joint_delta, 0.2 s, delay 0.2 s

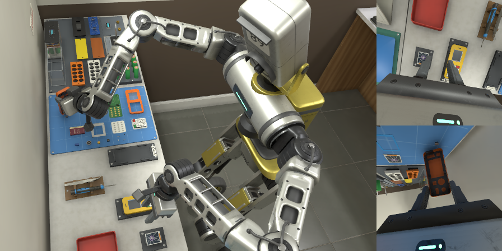R joints 103 23 -129 79 -122 92 125, 590 -312 110, 36 -78 -51, 91 42 -1, 51. L joints 101 49 -104 122 -106 74 -109, 438 164 94, 34 -3 -94, -8 -100 0, 40. Torso joints 348. Base. Camera 572 534 1006, -30 -54 -78, -93 34 12

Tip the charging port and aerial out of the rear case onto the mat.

R454418439487427588594496 B500500500
